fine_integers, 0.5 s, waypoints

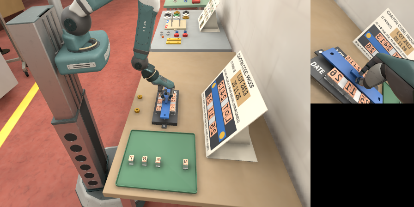R 408 -77 62, 0 -4 -100, 98 -20 1, 1, tips 15 35 124, 16 57 125, 7 45 63. Base. Camera 296 -849 671, 5 77 -63, 99 -11 -5
40842,-7701,6160,24096,19676,-418,66,1536,3530,12426,1595,5702,12513,654,4489,6294,0,0,0

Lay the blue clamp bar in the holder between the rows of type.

40837,-7693,5825,24096,19666,-423,0,1670,4852,11984,1802,4463,12039,650,4494,6289,87,0,-3
